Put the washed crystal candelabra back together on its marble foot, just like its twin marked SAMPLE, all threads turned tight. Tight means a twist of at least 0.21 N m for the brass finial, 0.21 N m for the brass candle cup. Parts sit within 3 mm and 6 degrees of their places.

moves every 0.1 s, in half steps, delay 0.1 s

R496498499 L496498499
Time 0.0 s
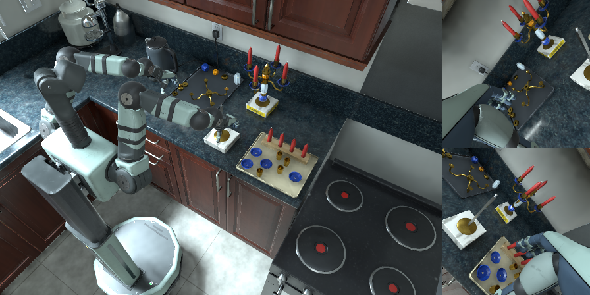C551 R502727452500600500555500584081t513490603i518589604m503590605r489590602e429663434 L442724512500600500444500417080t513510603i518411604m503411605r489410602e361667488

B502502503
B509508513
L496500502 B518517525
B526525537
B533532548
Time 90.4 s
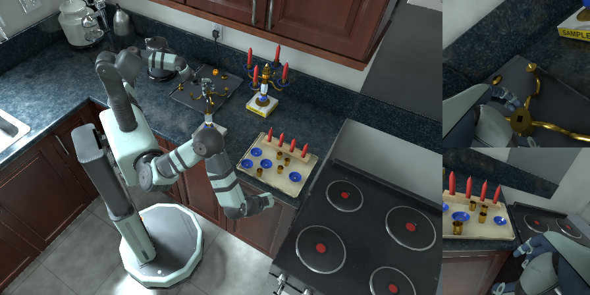C551 R536767399488591539595500530032t513509604i512570605m505537562r491534555e489674394 L481790581522597486445500417052t512493604i520429605m505428605r492466555e391721570

Lt500496500i500504500m501503500
L498500500t500494500i500505500m501505500
Li500505500m500505500
L498500500t500495500i500505500m500505500
Lt500496500i500505500m500505500
Lt500496500i500505500m500505500
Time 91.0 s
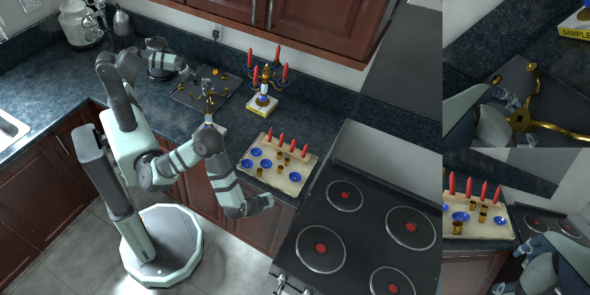C551 R536767399488591539595500530032t513509604i512570605m505537562r491534555e489674394 L481790581522597485445500417039t512486604i520435605m505434605r492466555e391722570

Lt500496500i500505500m500504500
Li500505500m500504500
Lt500497500i501500500m500504500
Lt500497500i500499500m500504500
Lt500496499i500504499m500502499
Lt501483496i499511497m500507497r500500498
L498490498t502477493i499514496m499511496
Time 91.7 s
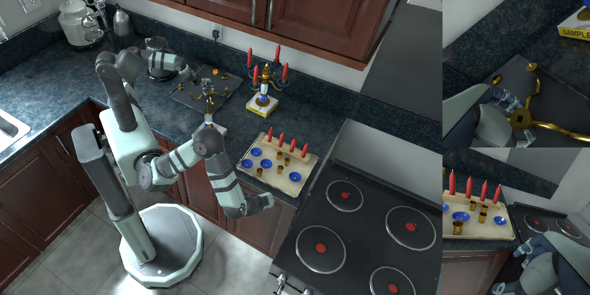C551 R536767399488591539595500530032t513509604i512570605m505537562r491534555e489674394 L481790581522597486445500417029t513482604i520440605m505440605r492466555e391722570

L498480498t502477493m499511496r500500498
L500464498t502475491i498513496m499512495r500500498
L499450492500504498500t503473489i498513496m500515494r500500498
L499432468500512498500t504471489r500500498
L497424442500522500500t504472489i499514496m500516494r500500498
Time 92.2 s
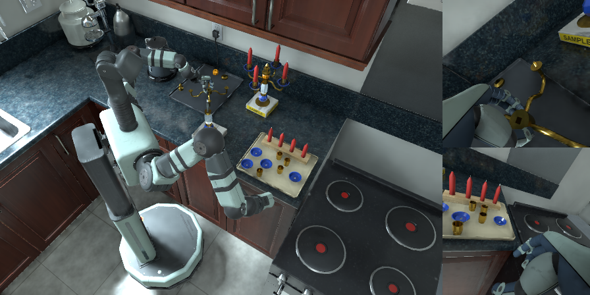C551 R536767399487591539595500530032t513509604i512570605m505537562r491534555e489674394 L481785580522596485444500417024t512479604i519443604m505441605r492466552e390720569

L498422424500528500500r500500498e494484498
L499424420500530500500e500480496
L499424418500530500500r500499498e504472494
L499422418500530500500
L499424418500530500500
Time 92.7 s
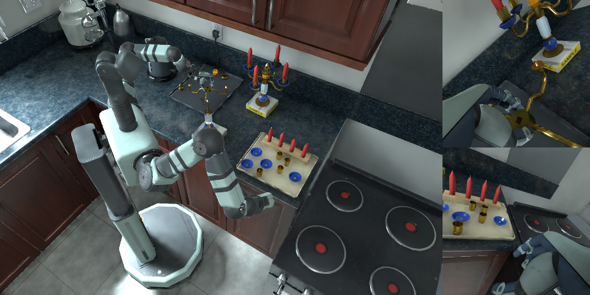C551 R536767399488591539595500530032t513509604i512570605m505537562r491534555e489674394 L481766562518596481426500433023t512479604i520444605m506441605r492465549e388714568

L499424418498530500500r500499498
L499422418498532500500
L499422418500530500500
L499422418500530500500
L499424418500530500500
